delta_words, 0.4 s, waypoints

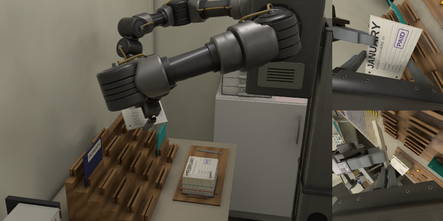R -68 528 1389, 32 69 -65, -30 73 62, 5. L -87 558 1335, -30 73 62, 33 69 -65, 110. Base. Camera 830, 0 38 92, 100 0 0

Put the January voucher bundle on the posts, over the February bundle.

R right 0 tipaway 0 open 23 L right 0 close 14 B500500500
